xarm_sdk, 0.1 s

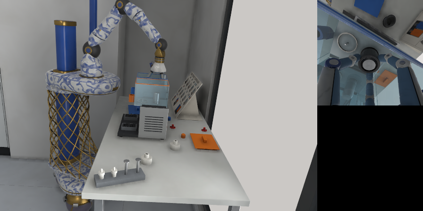R 504 81 971, -2 0 -100, 88 48 -2, 46, tips 0 -33 146, 26 14 146, -26 14 146. Base. Camera 1162 -1249 1349, -41 86 -32, 89 45 9
arm.set_servo_cartesian([504.1, 81.5, 971.0, -179.0, -0.3, 118.9])
arm.set_gripper_position(273)
arm.move_thumb(0.0, -33.3, 145.8)
arm.move_index(25.6, 14.5, 146.0)
arm.move_middle(-26.4, 13.8, 146.0)
base.move(0.0, 0.0, 0.0)

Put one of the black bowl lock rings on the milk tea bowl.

arm.set_servo_cartesian([503.7, 82.0, 969.9, -178.8, -0.4, 118.8])
arm.set_gripper_position(284)
arm.move_thumb(0.0, -33.6, 145.5)
arm.move_index(26.6, 15.5, 146.0)
arm.move_middle(-27.5, 14.8, 146.0)
